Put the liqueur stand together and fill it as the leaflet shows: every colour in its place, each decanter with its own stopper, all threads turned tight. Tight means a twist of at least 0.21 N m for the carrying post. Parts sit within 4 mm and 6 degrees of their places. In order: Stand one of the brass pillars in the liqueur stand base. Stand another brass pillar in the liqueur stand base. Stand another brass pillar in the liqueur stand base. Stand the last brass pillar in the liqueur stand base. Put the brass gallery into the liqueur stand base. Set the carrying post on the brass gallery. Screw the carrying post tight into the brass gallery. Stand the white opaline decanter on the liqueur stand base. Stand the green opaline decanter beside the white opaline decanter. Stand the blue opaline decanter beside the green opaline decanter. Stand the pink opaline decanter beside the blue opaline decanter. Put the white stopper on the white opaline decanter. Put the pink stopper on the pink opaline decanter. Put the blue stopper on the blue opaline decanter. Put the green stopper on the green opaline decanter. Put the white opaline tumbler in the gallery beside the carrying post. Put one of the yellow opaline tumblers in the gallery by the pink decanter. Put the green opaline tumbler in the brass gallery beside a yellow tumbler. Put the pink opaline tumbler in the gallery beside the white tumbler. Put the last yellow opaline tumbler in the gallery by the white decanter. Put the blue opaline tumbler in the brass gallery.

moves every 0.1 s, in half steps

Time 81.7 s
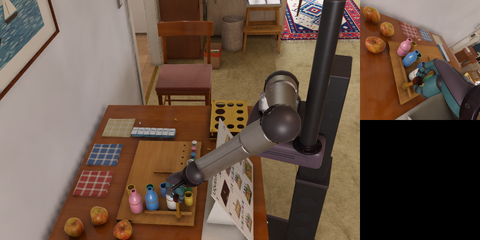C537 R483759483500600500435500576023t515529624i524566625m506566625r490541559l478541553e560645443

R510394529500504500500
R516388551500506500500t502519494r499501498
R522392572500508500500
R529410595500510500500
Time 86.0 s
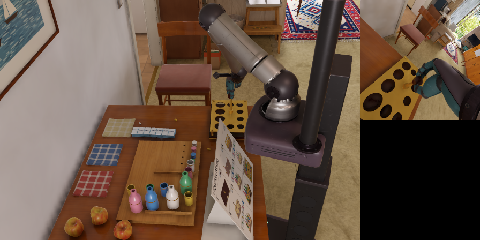C537 R547751637500600500490500600023t515528624i524566625m507567625r490543556l478541551e522624574

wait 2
R502500498
R502502500t502513497
R500506500
R500508500
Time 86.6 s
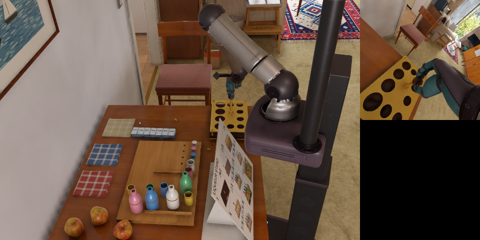C537 R547751637500600500490500600023t515528624i524566625m507566625r490543556l478541551e522625574

R500508498
R502510498i499493498
R502510498m499495498
R502508498
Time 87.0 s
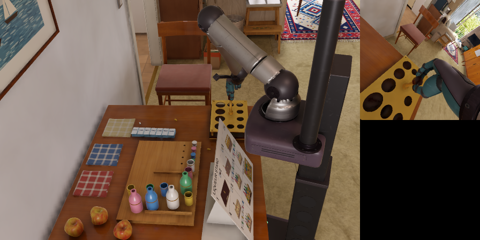C537 R547753637500600500490500600023t515528624i524566625m507566625r490543556l478541551e521627575

R502506498t501513497
R502506496
R502498500
hold
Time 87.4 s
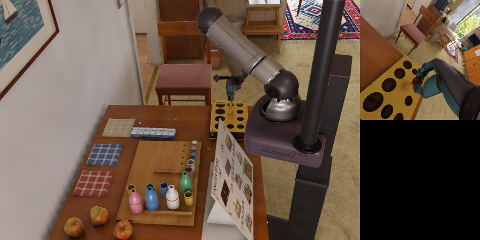C537 R547754636500600500490500600023t515528625i524566625m506566625r490543556l478541551e521628575

hold
hold
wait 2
R502498498500514500500t501517495i499492498m500495498
R502498496500532500500t502526491i498488496m500490497
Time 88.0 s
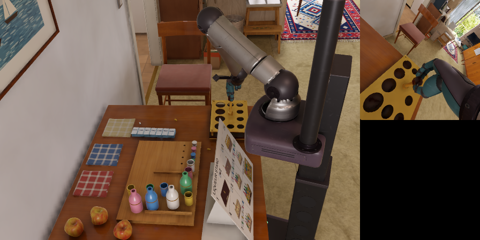C537 R547754636500600500494500600023t515528625i524565625m506566625r490543556l478541551e521628575

R502498498500562500500t503528490i498487496m500489496
R502498498500586500500t503529489i498485495m500487495
R502498500500604500500
R502498498500610500500
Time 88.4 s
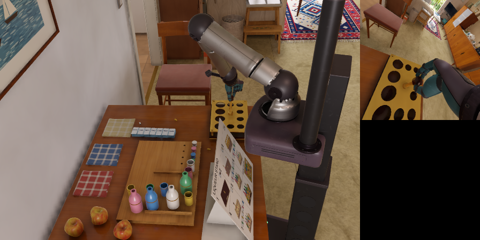C537 R547754636500600500544500590022t515528624i524565625m507565625r490543556l478541551e513630567

R502498498500612500500e444552449
R502498498500612500500
R502498500500612500500
R502498500500612500500
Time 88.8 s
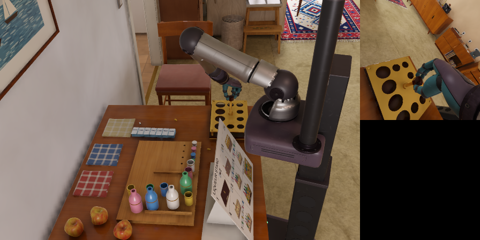C537 R546754636499600501591500542022t514528624i524565625m507565625r490543556l478541551e504640560

R502498500498612500500
R502498500498612500500e517548560
R504498500498610500500
R504498500498608500500
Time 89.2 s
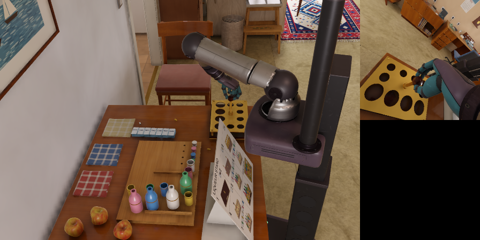C537 R546754637500600501597500475022t514528624i524565625m507566625r490543556l478541551e506649568

R504498500498596500500
R504498500498578500500t505529489
R504498498500548502500
R504498498500522502500
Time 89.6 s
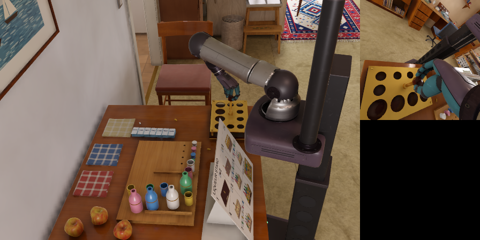C537 R546754637501600500579500438022t514528624i524565625m507566625r490543556l478541551e512653579

hold
hold
hold
R502498498500498500500t502515496i498492498m499494498
R502498498500492500500t500501500i500500501m500499500
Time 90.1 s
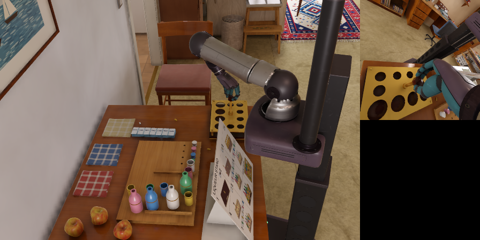C537 R547754637500600500577500437023t514528625i524565625m506566625r490543556l478541551e512653579

R502498498500474500500t500498500i500502500m500502500
R502500498500450500500t500496500i500504500m501504500
R502500498500420500500t500493499i500507499m500507500r500499502l500500502
R500500498500394500500m500507500r500500504l500499504
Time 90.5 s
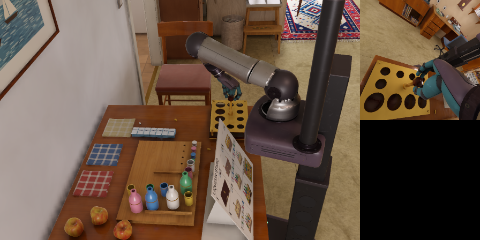C537 R547754637500600500594500465034t515522624i524570625m507571625r490542557l478541552e509651575

R500498496502378500500t500497500i500503500m499503500r500499504l500499503
R498498496502372500500r500497504l501498505
R500498496502370498500t500501500r500498504
R500498498500370498500i499500500r500498504l501499504
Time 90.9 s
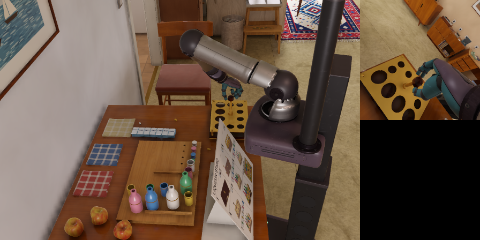C537 R547754637500600500592500540037t515520624i524572625m506573625r490540563l478539558e504643562

R500498498500370498500r500500502
R502498498500370500500r500500502
R502498496502370500500
R502498496502370502500r500500502e580448577
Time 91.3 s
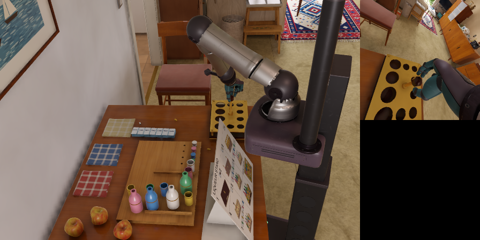C537 R547754636501600499545500589037t515521624i523572625m506573625r490540565l479539559e511631565

R500498498502370502500
R498500498500370502500
R500500498500370502500e593492590
R500498496500372504500
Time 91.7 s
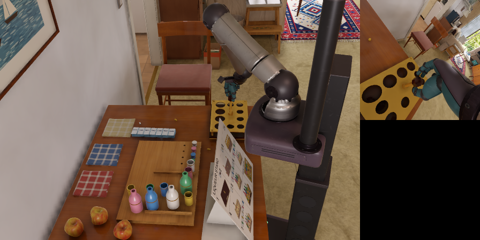C537 R547754637502600501460500592037t515521624i523572625m506573625r490540566l479539559e526627580

R502498496498372504500
R504498496498372502500e555532561
R506500498498370502500
R506500496498370502500
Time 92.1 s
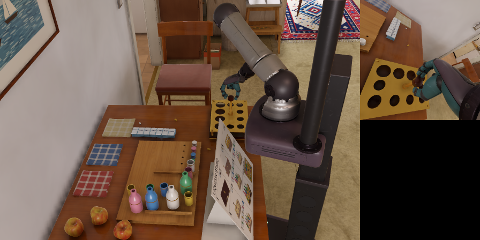C537 R546754637501600501411500546037t515521624i523572625m506573625r490540566l479539559e536631591

R506500498498370502500
R506498498500370500500
R504500498500370500500
R504500498498372500500
